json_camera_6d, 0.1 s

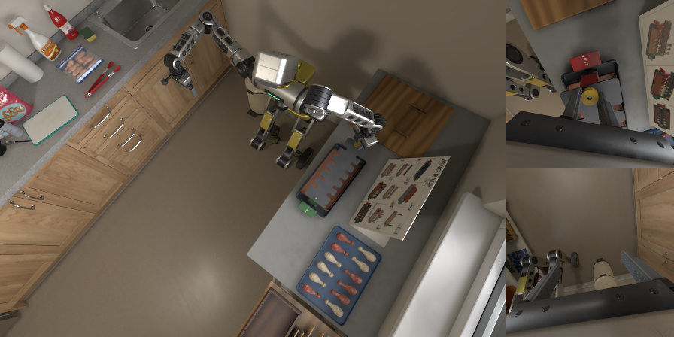R -366 -442 1357, 9 32 94, -77 -57 27, 110. L 508 -118 1172, 10 32 94, 34 88 -34, 29. Base. Camera 1281, -9 -32 -94
{"right": {"position": [-0.366, -0.442, 1.357], "rotation": [-0.627, 0.754, -0.197, -0.774, -0.573, 0.269], "gripper": 0.110}, "left": {"position": [0.508, -0.118, 1.172], "rotation": [0.934, -0.356, 0.027, 0.344, 0.877, -0.336], "gripper": 0.029}, "base": [0.000, 0.000, 0.000]}

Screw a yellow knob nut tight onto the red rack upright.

{"right": {"position": [-0.366, -0.442, 1.356], "rotation": [-0.627, 0.754, -0.197, -0.774, -0.573, 0.269], "gripper": 0.110}, "left": {"position": [0.509, -0.118, 1.172], "rotation": [0.889, -0.453, 0.064, 0.447, 0.831, -0.331], "gripper": 0.018}, "base": [0.000, 0.000, 0.000]}
